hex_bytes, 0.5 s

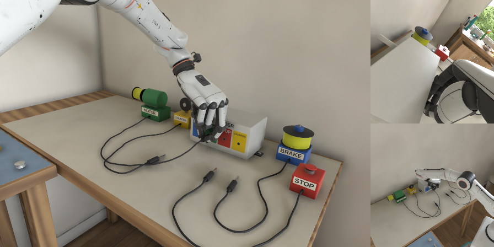R 76 326 717, 0 100 1, 77 0 -64, 8, tips 20 49 177, 34 78 179, 9 79 178, -14 60 79, -31 60 72. Base. Camera 384, 1 38 93, 100 -3 0

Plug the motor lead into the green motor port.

7617FE845801865899D758117978047FE8998037FF8858038047FB8368057E7843800800800
